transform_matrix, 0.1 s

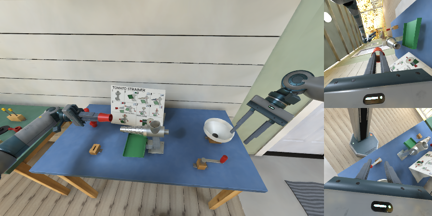R 458 -294 290, -28 49 -82, 68 71 19, 50. L 535 361 268, 1 -100 0, 10 0 -99, 14. Base. Camera 139 8 689, 76 7 -64, 9 -100 0
right matrix: -0.675 0.682 -0.283 0.458 0.508 0.707 0.491 -0.294 0.535 0.187 -0.824 0.290; gripper: 0.050
left matrix: -0.995 0.100 0.006 0.535 -0.006 0.000 -1.000 0.361 -0.100 -0.995 0.000 0.268; gripper: 0.014
base: 0.000 0.000 0.000

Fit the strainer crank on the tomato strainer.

right matrix: -0.912 0.331 -0.242 0.456 0.239 0.909 0.341 -0.271 0.333 0.253 -0.908 0.260
left matrix: -0.940 -0.341 0.004 0.537 -0.007 0.005 -1.000 0.363 0.341 -0.940 -0.007 0.208; gripper: 0.019
